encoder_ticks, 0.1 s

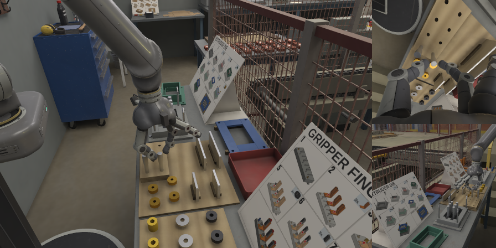R joints 51 24 33 126 -30 38 -30, 466 -149 966, 5 2 -100, 95 30 5, 21, tips 0 -23 176, 30 124 157, 0 21 178, -30 125 157. Torso joints 816. Base. Camera 340 -745 1427, 29 80 -53, 93 -36 -4
2629,2322,2428,3484,1701,2482,1704,21,0,-23,176,30,124,157,0,21,178,-30,125,157,816,0,0,2048

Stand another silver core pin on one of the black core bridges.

2622,2328,2420,3488,1696,2467,1716,22,0,-23,176,30,124,157,0,21,178,-30,126,157,816,0,0,2048
